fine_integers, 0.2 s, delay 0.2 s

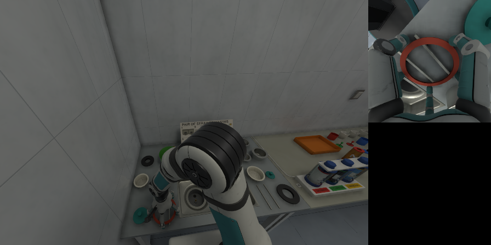R 323 249 869, 0 0 -100, 100 -6 0, 133, tips 0 -75 147, 69 -23 147, 43 59 146, -44 60 147, -69 -23 146. Base. Camera 29 177 1648, 82 -10 -57, -13 -99 0
32339,24859,86896,22850,21538,-22,13266,0,-7515,14650,6880,-2281,14670,4320,5945,14627,-4371,6016,14661,-6932,-2298,14614,0,0,0

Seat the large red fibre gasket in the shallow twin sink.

32390,24856,87141,22859,21545,-4,11391,0,-6984,14751,6300,-2000,14774,3833,5306,14728,-3928,5355,14758,-6101,-1992,14718,-1,-18,1
